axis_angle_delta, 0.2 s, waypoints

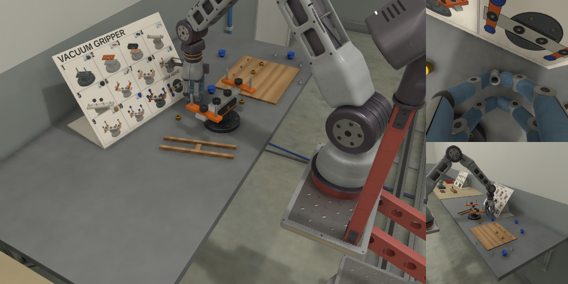R 842 -124 27, 0 0 -100, 26 -97 0, 8, tips 19 -15 146, 18 10 146, -18 6 145, -18 -6 145. Base. Camera 270 809 750, 36 -67 -65, -88 -47 0

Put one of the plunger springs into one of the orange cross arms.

position: 0.0 0.0 1.7; gripper: 0.0; thumb: 0.0 1.0 -0.3; index: 0.0 -1.3 -0.6; middle: 0.0 -1.1 -0.6; ring: 0.0 1.1 -0.6
base: 0.0 0.0 0.0
